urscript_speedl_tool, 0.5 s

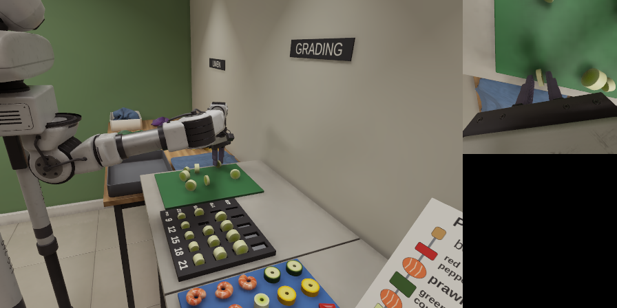R -44 455 1087, 0 100 0, -65 0 -76, 25. Base. Camera 492, 1 36 93, 100 -3 0

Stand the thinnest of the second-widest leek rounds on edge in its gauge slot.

speedl(in_tool([0.003, 0.004, -0.016, 0.00, 0.00, -0.01]), a=5)
rq_move(237)
set_base([0.000, 0.000, 0.000])
